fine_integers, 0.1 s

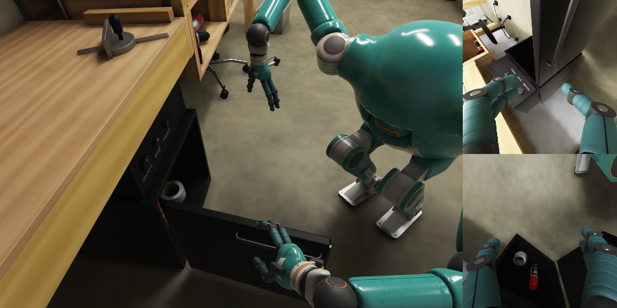R 340 -400 532, -4 1 -100, 0 100 1, 126, tips 0 -75 146, 12 74 147, -12 74 147. L 703 55 512, 0 -88 -48, 55 40 -73, 71, tips 0 45 146, 12 -43 147, -12 -43 147. Camera 909 346 1175, -34 -62 -70, -82 56 -10
34033,-40012,53226,20,-31060,-79,12610,0,-7488,14559,1152,7362,14674,-1151,7362,14674,70251,5541,51161,7127,23699,-14103,7067,0,4462,14572,1151,-4326,14664,-1151,-4303,14688

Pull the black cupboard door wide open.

34006,-40012,53271,18,-31066,-69,12610,0,-7487,14559,1151,7360,14675,-1152,7360,14675,67949,7236,54563,7145,23699,-14119,11619,0,7162,14572,1152,-7026,14664,-1151,-6803,14688
